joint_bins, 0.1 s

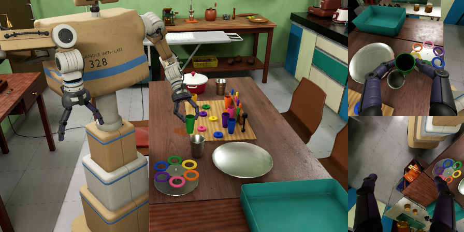R joints 116 43 -101 128 -84 19 85, 309 -268 361, 0 0 -100, 0 100 0, 126, tips 0 -74 146, 0 74 147. L joints -23 36 -17 138 -9 -51 122, 340 215 225, 74 -28 -62, -36 -93 -1, 37, tips 0 26 146, 0 -28 146. Torso joints 615. Base. Camera 1178 -628 882, -65 59 -48, 68 74 -2

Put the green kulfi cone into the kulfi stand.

127 128 128 128 128 127 128 255 128 128 128 128 128 128 137 126 123 116 115 138 129 45 128 128 128 128 128 128 129 128 128 128
